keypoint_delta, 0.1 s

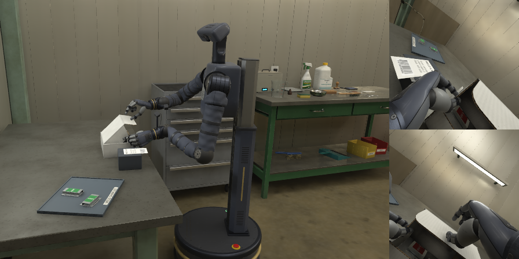R -346 431 1757, -64 67 -38, -57 -74 -35, 17, tips 15 25 124, 15 70 126, 7 44 74, -10 41 66, -21 40 59. L -345 530 1647, -95 24 21, 22 0 98, 0, tips 16 -36 125, 17 -54 126, 6 -45 64, -10 -42 57, -22 -42 52. Base. Camera 632, 1 27 96, 100 -3 0

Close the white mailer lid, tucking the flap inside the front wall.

R491509497504504501498497498t500500500i500500499m500500500r500500500l500500499 L499500500502501505500501497t502492498i501508497m500500500r500500500l500500500 B500500500
